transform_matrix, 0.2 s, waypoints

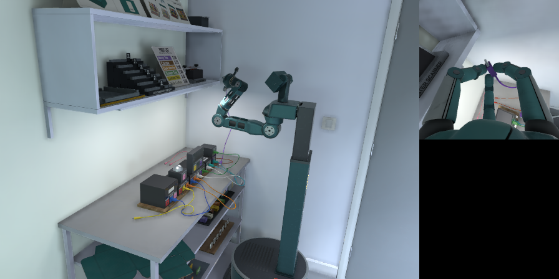R 450 -189 1409, 50 -79 -36, -60 -1 -80, 13, tips 0 -13 151, 15 9 152, -12 7 151. Base. Camera -207 1836 1671, 34 -89 -30, -93 -36 4
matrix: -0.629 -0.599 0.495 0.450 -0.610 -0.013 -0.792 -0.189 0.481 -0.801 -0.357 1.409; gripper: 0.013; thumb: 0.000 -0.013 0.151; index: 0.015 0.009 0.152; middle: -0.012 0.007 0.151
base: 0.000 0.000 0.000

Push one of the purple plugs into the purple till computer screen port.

matrix: -0.617 -0.680 0.397 0.429 -0.580 0.053 -0.813 -0.188 0.532 -0.732 -0.427 1.360; gripper: 0.000; thumb: 0.000 -0.010 0.149; index: 0.006 0.004 0.148; middle: -0.006 0.005 0.148
